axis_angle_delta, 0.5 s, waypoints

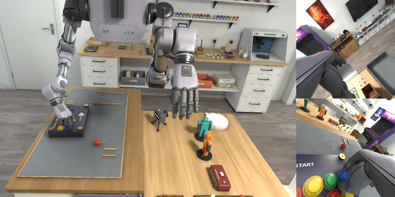R 193 -274 950, 2 2 -100, 62 79 3, 25, tips 15 24 125, 22 64 126, 5 65 125, -12 43 56, -28 40 51. L 589 256 1362, 0 0 -100, -100 0 0, 96, tips 15 12 123, 26 -105 124, 5 -106 125, -16 -106 122, -40 -102 103. Base. Camera 1205 138 1723, -87 3 -48, 0 100 7

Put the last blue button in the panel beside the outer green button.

right position: 0.0 0.0 0.0; gripper: 4.1; thumb: 0.0 -0.8 -0.1; index: 0.1 1.0 -0.1; middle: 0.0 0.9 0.0; ring: 0.0 -0.1 0.4; little: 0.0 -0.1 0.3
base: 0.0 0.0 0.0
